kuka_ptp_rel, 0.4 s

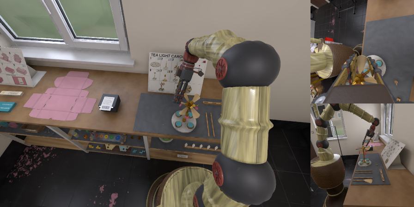R joints -2 16 24 82 14 85 -95, 519 81 244, -46 23 -86, 89 8 -46, 36. Torso joints 185. Base. Camera 50 193 865, 57 1 -82, 2 -100 0

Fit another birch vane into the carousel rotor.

PTP_REL {A1 0.47, A2 -0.09, A3 0.11, A4 0.17, A5 -0.22, A6 -0.09, A7 -0.43}
GRIP(0.0)
